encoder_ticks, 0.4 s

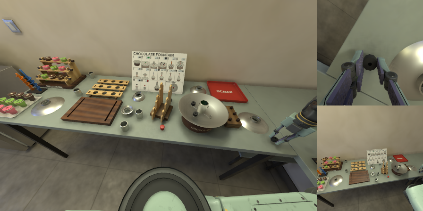R joints 88 94 -88 60 -87 94 28, 572 -560 47, 0 0 -100, 83 56 0, 23. Torso joints 617. Base. Camera 237 10 549, 70 9 -71, 12 -99 0
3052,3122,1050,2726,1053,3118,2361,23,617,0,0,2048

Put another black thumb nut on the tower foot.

3073,3177,1092,2810,1088,3159,2281,15,617,0,0,2048
